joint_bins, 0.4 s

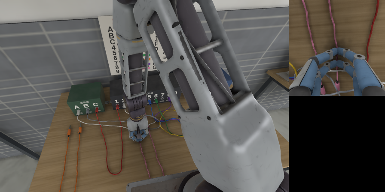R joints -24 41 135 10 10 -74, 558 152 15, -10 -2 -99, 1 100 -2, 0, tips 18 -4 145, 18 5 145, -18 5 142, -18 -6 142. Torso joints 486. Base. Head -10 47. Camera 251 176 637, 67 -12 -73, -17 -99 0

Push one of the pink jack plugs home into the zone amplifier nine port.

109 127 133 134 133 138 0 128 106 144 128 158 153 128 159 149 128 97 148 128 128 128 128 128 128
